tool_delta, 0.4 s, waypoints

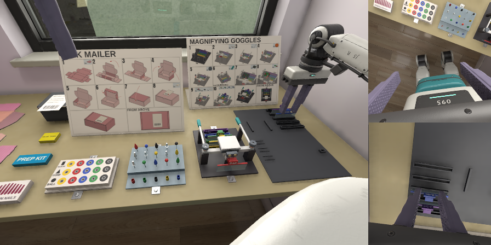R 409 368 516, 0 100 0, -100 0 -9, 37. L -151 30 96, 0 100 0, 84 0 55, 128. Base. Head -33 40. Camera 416, 0 64 77, 100 0 0

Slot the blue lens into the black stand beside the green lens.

R500501505500500500463 L500500500 B500500500 E500500
